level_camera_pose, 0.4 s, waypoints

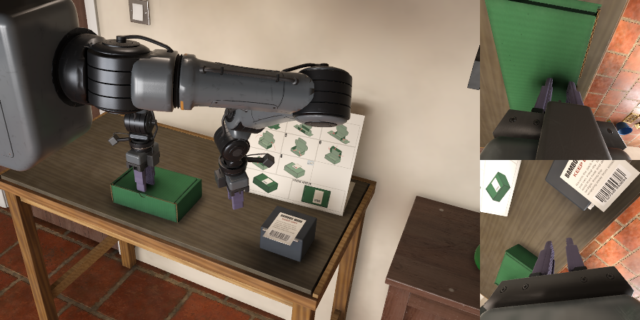R 4 770 1069, 6 97 26, 32 23 -92, 26. L -261 833 1229, 0 100 0, -46 0 -89, 30. Base. Camera 927, 1 52 85, 100 -2 0
R501692517506597526532523408026 L435708557500600500454500411030 B500500500

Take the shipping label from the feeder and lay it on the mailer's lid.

R511692495506593537490538408026 L438697563
